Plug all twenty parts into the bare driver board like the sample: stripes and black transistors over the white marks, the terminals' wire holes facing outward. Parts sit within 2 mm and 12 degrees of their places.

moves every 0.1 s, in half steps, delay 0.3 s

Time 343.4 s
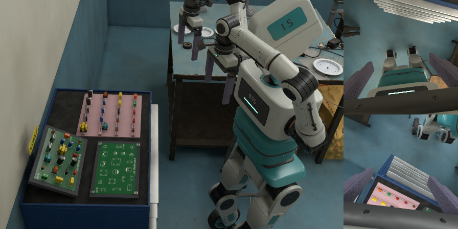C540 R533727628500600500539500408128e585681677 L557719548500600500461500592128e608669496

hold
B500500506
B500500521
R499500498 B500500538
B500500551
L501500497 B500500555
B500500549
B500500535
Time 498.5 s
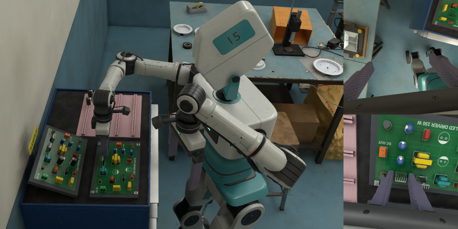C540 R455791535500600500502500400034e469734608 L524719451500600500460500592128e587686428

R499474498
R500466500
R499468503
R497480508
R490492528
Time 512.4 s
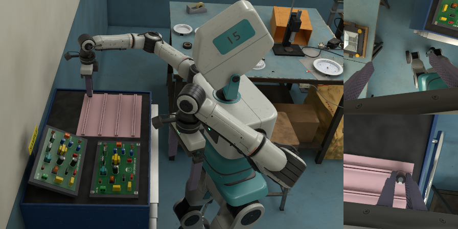C540 R426790627500600500498500600020e495734655 L524719451500600500460500592128e587686428

R518460460500470500500
R531472435501450497500
R544486412501430497500
R550496397500418500500
R554500391499412498500e484490483
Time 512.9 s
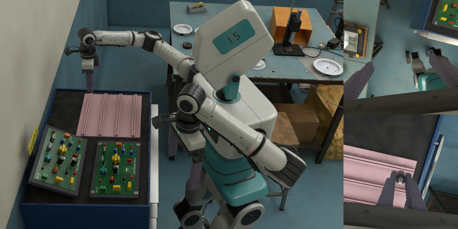C540 R428781623499600500485500599020e494732654 L524719451500600500460500592128e587686428

R553500389499410498500
R552500387497410499500
R554500386497410497500
R555500388499412498500
R553500389499412498500
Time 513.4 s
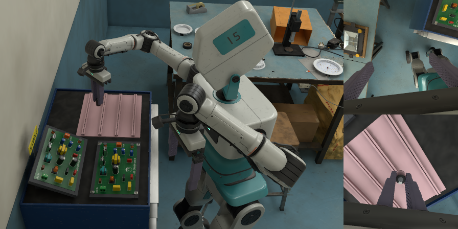C540 R441779595499600501420499560020e489731649 L524719451500600500460500592128e587686428

R553500389499410498500e459490433
R553500389497410499500e461486423
R553500389497412499500
R553500389500412500500
R552500387500412500500
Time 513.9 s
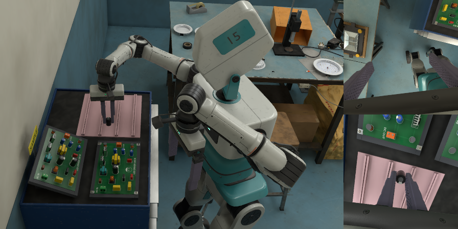C540 R456779564500600501403500477020e478729633 L524719451500600500460500592128e587686428

R551502390497412499500
R549508395497416499500
R547518405497422499500
R535526429498440501500
R522528454498462501500
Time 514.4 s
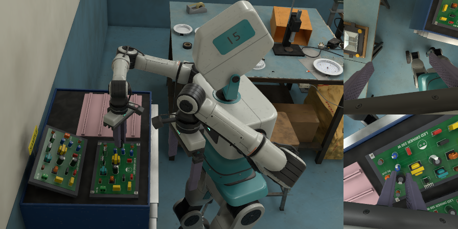C540 R471779533500600501454501411020e469727606 L524719451500600500460500592128e587686428

R510524476498482501500e501504482
R503518492500494500500
hold
hold
hold
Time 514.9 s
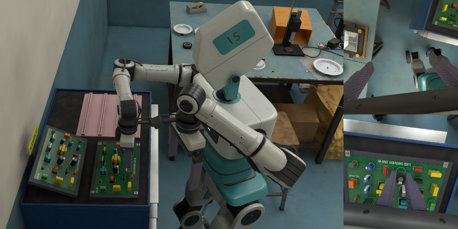C540 R479786515500600500500500400020e469729589 L524719451500600500460500592128e587686428

R501504502
R502510504
R501514502
R500516500
R500514500
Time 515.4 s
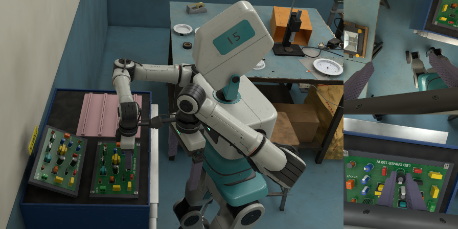C540 R480787515500600500501500400020e469730589 L524719451500600500460500592128e587686428

R501510502
hold
hold
R500506500499500498510
R500506500500500500508
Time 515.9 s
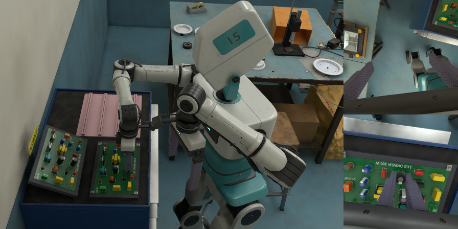C540 R480790516500600500501500400020e469731589 L524719451500600500460500592128e587686428

R500506500500500500500
hold
hold
hold
R500496500
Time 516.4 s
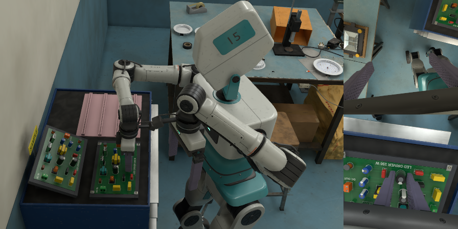C540 R480790516500600500501500400030e469731589 L524719451500600500460500592128e587686428

R500486500
R500474500
R501460502
R500450504
R494454518500506500500
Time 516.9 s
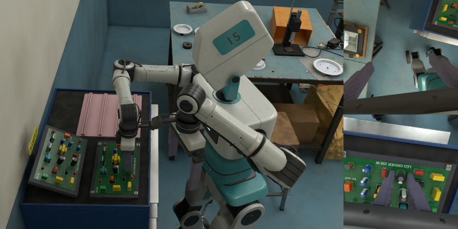C540 R480789516500600500501500400028e469731590 L524719451500600500460500592128e587686428

R485462537500512500500
R476478567500520500500
R467492592500528500500
R462500605502534499500
R459502610502534499500
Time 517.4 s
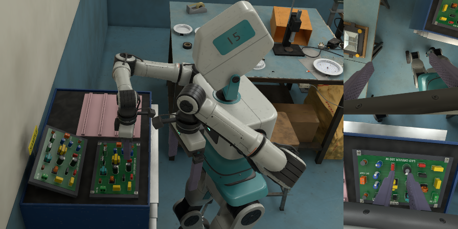C540 R477777522500600500495500400028e469726593 L524719450500600500460500592128e587686428

R460500612502534499500
R461500614502536499500e535506605
R459500615502536499500e543502597
R458500613500534500500
R460500612500534500500
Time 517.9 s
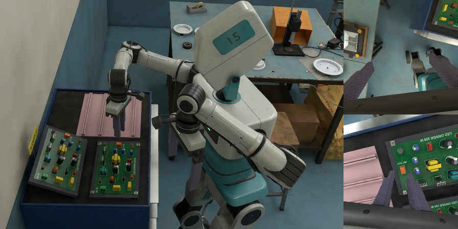C540 R467777552500600500463500407028e473728621 L524719451500600500460500592128e587686428

R458500613503536501500
R458500613503536501500
R461500608502534499500
R466500595502528499500
R473500574503522501500
